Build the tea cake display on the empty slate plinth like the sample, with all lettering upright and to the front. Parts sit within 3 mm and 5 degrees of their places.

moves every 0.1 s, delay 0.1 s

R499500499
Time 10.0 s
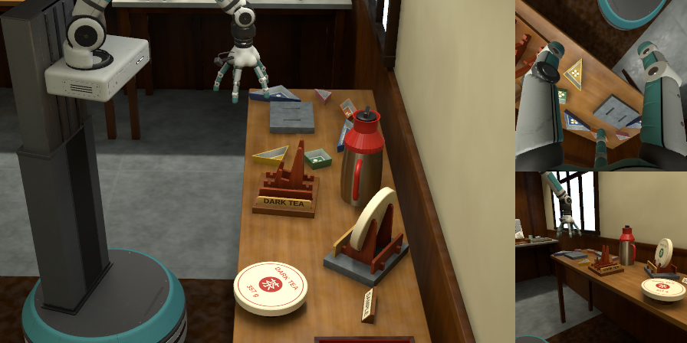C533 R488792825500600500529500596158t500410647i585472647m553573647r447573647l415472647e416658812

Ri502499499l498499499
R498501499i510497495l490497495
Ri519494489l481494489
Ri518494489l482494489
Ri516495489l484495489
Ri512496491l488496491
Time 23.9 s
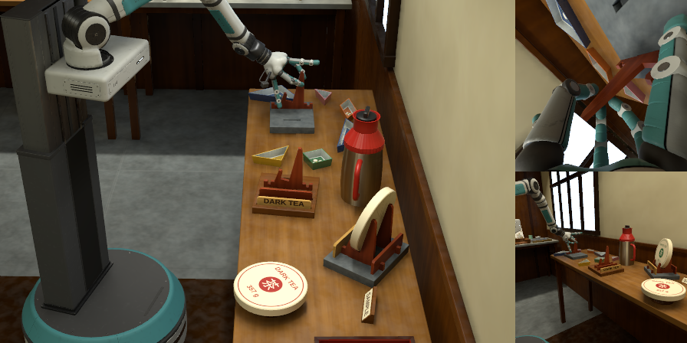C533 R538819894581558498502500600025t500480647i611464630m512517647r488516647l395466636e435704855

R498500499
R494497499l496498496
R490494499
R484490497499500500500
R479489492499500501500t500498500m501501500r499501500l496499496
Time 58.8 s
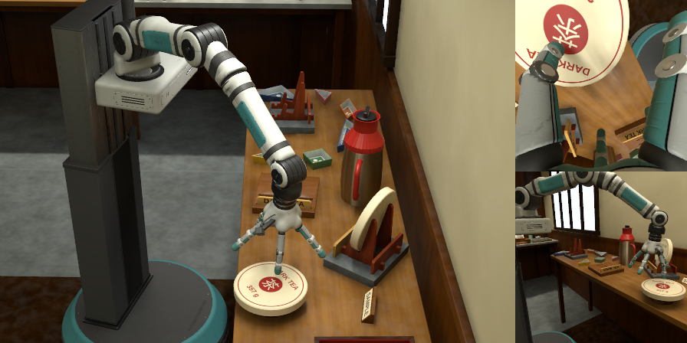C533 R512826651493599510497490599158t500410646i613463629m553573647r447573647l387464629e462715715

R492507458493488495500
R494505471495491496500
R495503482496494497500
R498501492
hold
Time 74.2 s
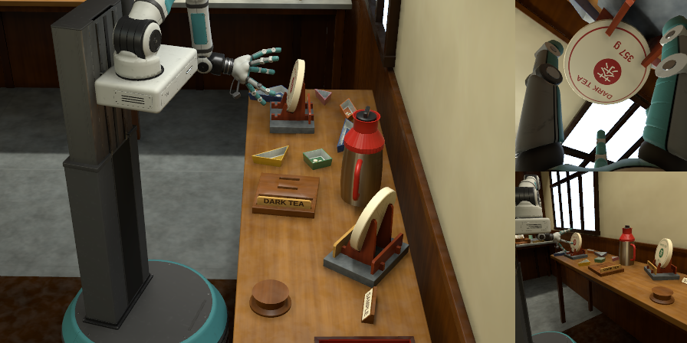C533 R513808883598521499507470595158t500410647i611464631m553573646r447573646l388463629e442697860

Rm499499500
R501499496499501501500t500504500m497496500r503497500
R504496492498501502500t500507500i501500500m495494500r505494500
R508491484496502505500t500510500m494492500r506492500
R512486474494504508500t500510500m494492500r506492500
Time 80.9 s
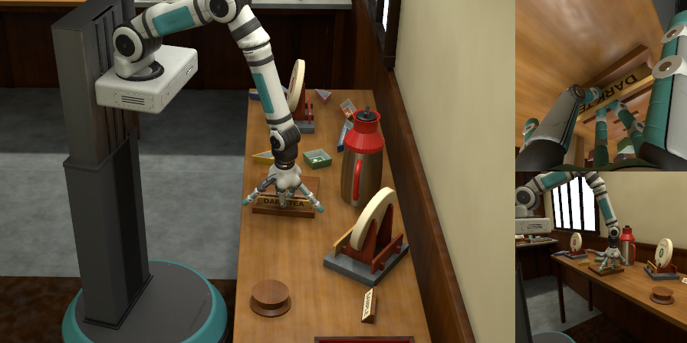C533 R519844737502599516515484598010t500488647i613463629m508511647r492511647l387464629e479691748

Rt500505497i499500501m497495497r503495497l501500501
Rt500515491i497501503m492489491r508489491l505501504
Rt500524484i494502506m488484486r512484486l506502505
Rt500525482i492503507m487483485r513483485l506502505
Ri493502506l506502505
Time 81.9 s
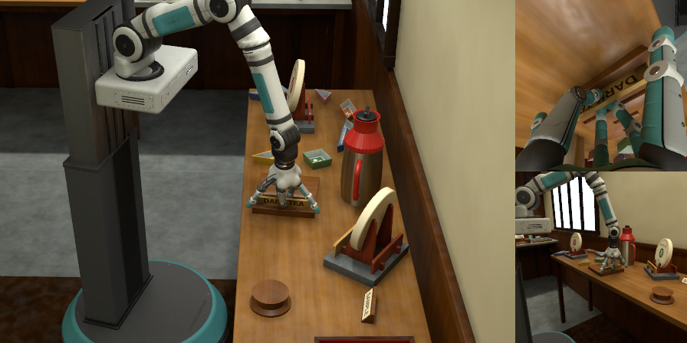C533 R519844737502599516515484598004t500491646i601467640m506509646r494509646l400468639e479691748

R499499500l507502504
R499496500l507502504
R499491500
R499486501
R500482504500501500500
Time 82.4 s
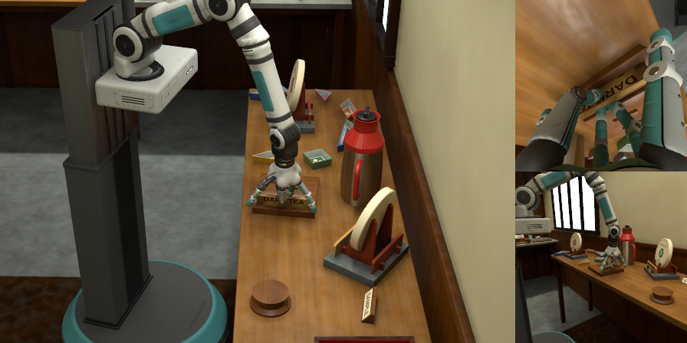C533 R519841737502599516514484598004t500491646i600467640m506509646r494509646l409470644e478689748

R500480508500502501500
R499482518500505503500
R499485528500508505500
R498491539499510506500
R497495546498512507500
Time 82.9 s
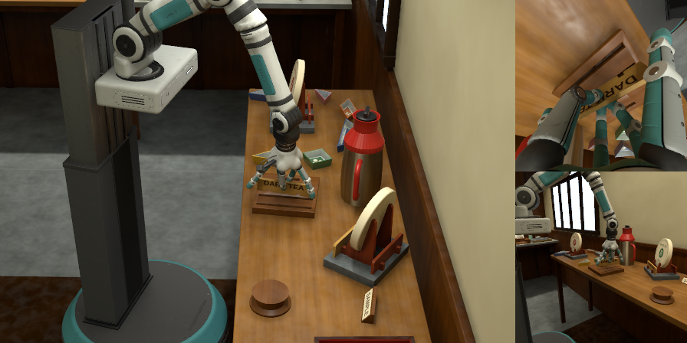C533 R519831747498599515525486596004t500491646i600467640m506509646r494509646l410471645e476680758

R497497550498513507500
R497496551497513506500
R496495551496513505500
R497493550496513504500
R497492550496512503500
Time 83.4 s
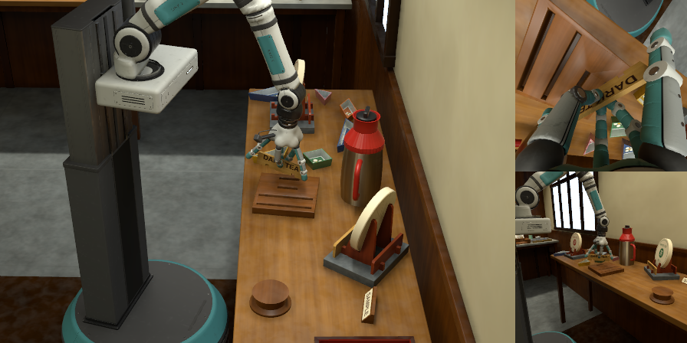C533 R518829772490599511546495588004t500491646i600467640m506509646r494509646l410471645e478677773

R497492550496512502500
R496491550496512501500
R496491550495512500500
R496491550495513499500
R496491550496513498500
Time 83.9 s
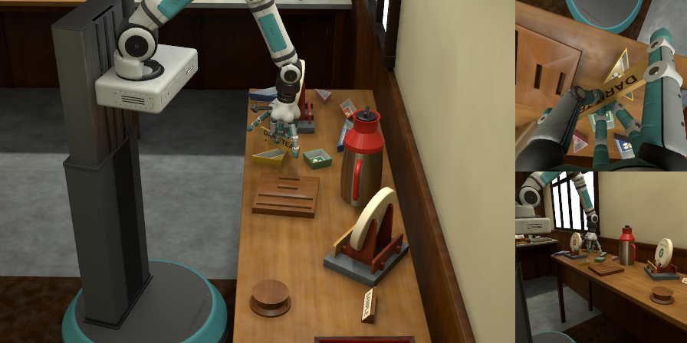C533 R517823803489599503567505574004t500491646i600467640m506509646r494509646l410471645e474672796

R496491549497513498500
R497492549497513497500
R497493550498513496500
R496494550499514495500m489481485r511481485
R496495550499515495500
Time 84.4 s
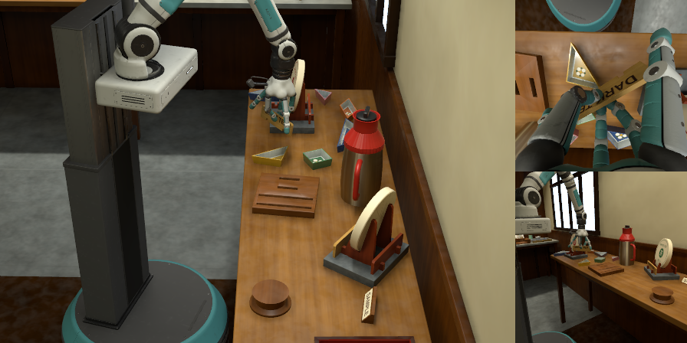C533 R516819829494600498582506556004t500491646i600467640m506508646r494509646l410471645e469671809

R495496550499516496500
R496498550500516495500
R496500550501516495500
R495503550502517495500
R496505549503517495500
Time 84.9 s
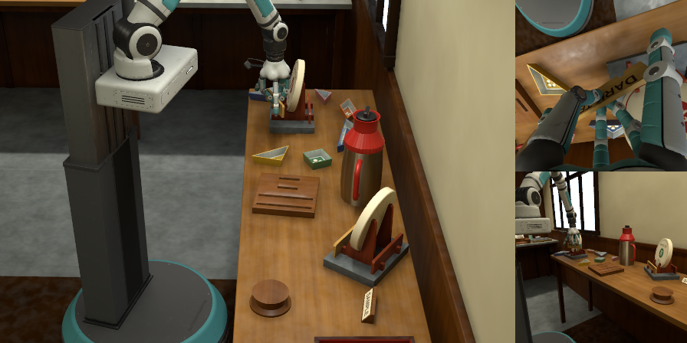C533 R514817857503600497596498529004t500491646i600467640m506508646r494508646l410471645e463673823

R497507545503516496500
R498510539503514496500
R499515529502511497500
R502518519502507498500
R504518509502504499500
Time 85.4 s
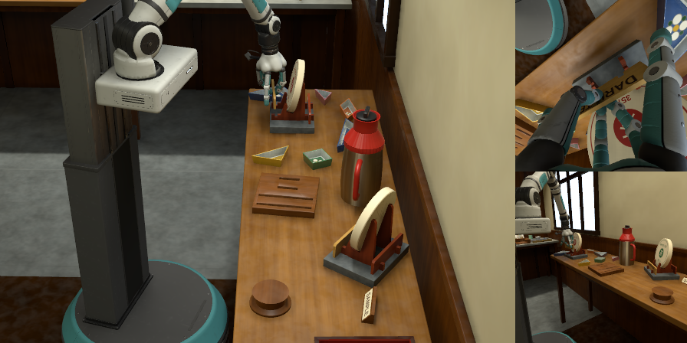C533 R514822881510600499600490501004t500491646i600467640m506508646r494508646l410471645e461682836

R504516502
R503512500
R502509499
hold
hold
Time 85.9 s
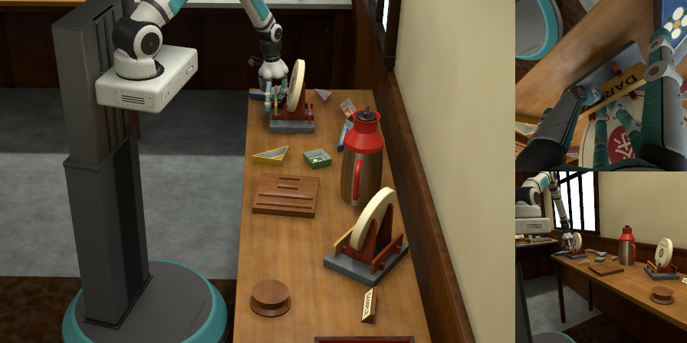C533 R516830884510599500599490498004t500491646i600467640m506508646r494508646l410471645e464688839

R499500499
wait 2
R499501499
R499503499
R499505499
R499507499500500501500
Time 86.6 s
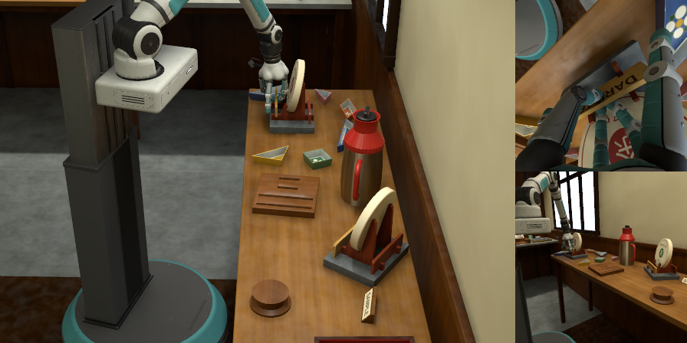C533 R516831884511599500599489498004t500491646i600467640m506508646r494508646l410471645e465689839

R499508499
R499509499
R499508499
R499507499
R499506500
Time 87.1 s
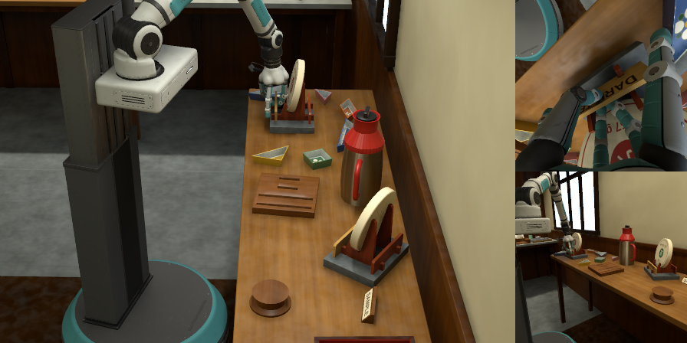C533 R516836883510600500600490498004t500491646i600467640m506508646r494508646l410471645e466692840

R499506500
R499505499
R499504499
hold
Rt500523484m490481486r510481486l501500500
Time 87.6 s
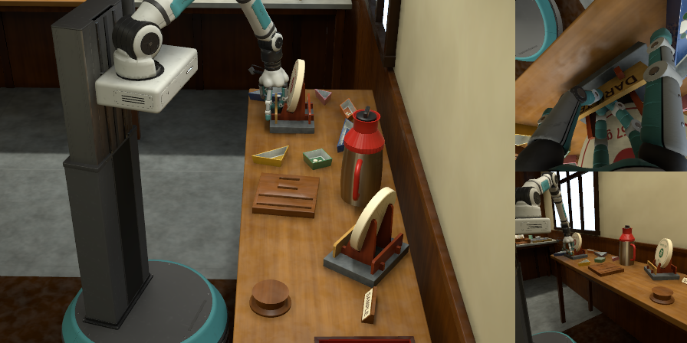C533 R516838883510600500600490498004t500491646i600467640m506508646r494508646l410471645e467694841

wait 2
Rt500512492m495490493r505490493
Rt500500499m499500500r501500500l499500500
Rt500499500m500501500r500501500
hold
Rt500500499m501500499r500500499
Rt500499499m501500499r499500499
Rt500496499m503503499r498503499
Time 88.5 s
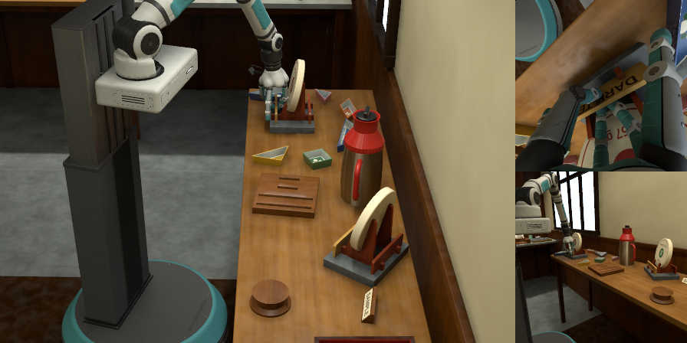C533 R516838884510600500600490498009t500488646i600467640m507510646r493510647l410471645e467694841

Rt500496500r497503500
hold
Rt500499501i506498496m501501501l490497494
R499498499t500499501i507498495m500501501r500501500l487496492
R499495499l482494488
